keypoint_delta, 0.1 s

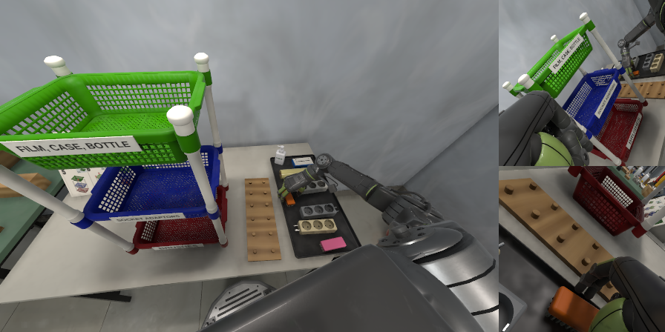R 182 660 403, -11 99 -3, -97 -11 -22, 54, tips 15 12 124, 24 81 125, 6 81 125, -10 41 66, -21 39 60. L -458 191 -73, 19 95 24, -58 30 -75, 0, tips 21 -44 80, 17 -48 124, 6 -44 74, -10 -40 66, -22 -39 59. Base. Head -22 48. Camera 691, 0 74 67, 100 0 0

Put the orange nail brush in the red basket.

R500500499493498499508500503t500504500i500495500m500495500r500500500l500500500 L500500500t501499500i500500500m500500500r500500500l500500500 B500500500
